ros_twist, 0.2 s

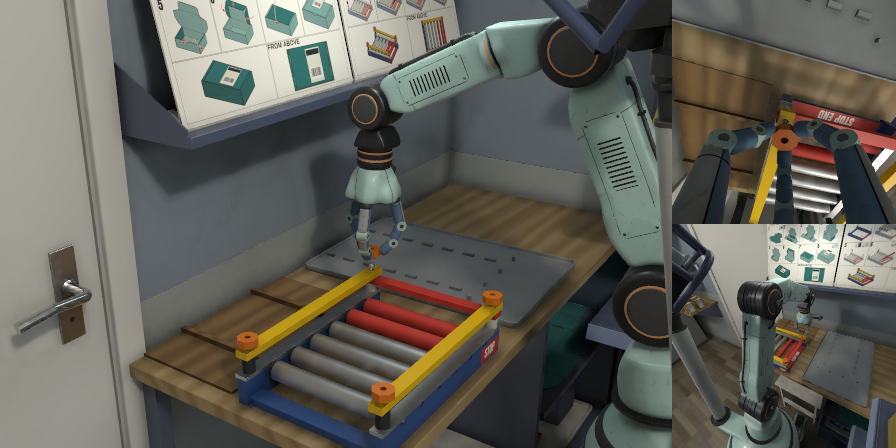R 438 -47 983, 1 3 -100, -90 43 0, 26, tips 0 -20 147, 18 10 146, -19 11 146. Base. Camera -49 1118 1527, 40 -84 -37, -90 -43 -1

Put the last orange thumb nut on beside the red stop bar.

twist: {linear: {x: 0.000, y: 0.000, z: -0.021}, angular: {x: 0.00, y: 0.00, z: 0.00}}
gripper: {position: 0.011}
thumb: {thumb_x: 0.000, thumb_y: 0.000, thumb_z: 0.000}
index: {index_x: 0.000, index_y: 0.000, index_z: 0.000}
middle: {middle_x: 0.000, middle_y: 0.000, middle_z: 0.000}
cmd_vel: {linear: {x: 0.000, y: 0.000}, angular: {z: 0.00}}
